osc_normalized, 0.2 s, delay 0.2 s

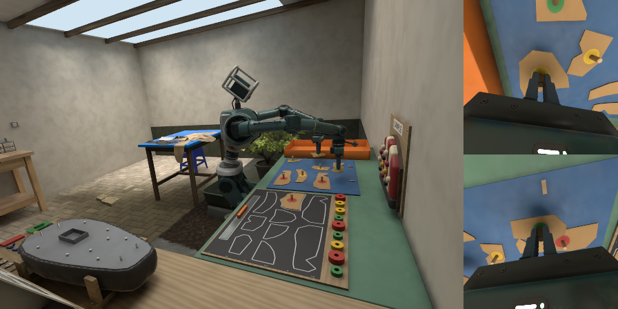R 603 -210 92, 0 0 -100, -22 -98 0, 10. L 564 125 92, -1 0 -100, -49 -87 0, 10. Base. Camera 204 -1570 559, -15 96 -25, 99 13 -10

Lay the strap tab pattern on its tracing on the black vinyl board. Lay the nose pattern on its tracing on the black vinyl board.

[0.006, -0.015, 0.001, 0.000, 0.001, -0.598, 1.00, -0.005, -0.111, 0.003, 0.007, -0.001, 0.186, 1.00, 0.000, 0.000, 0.000]
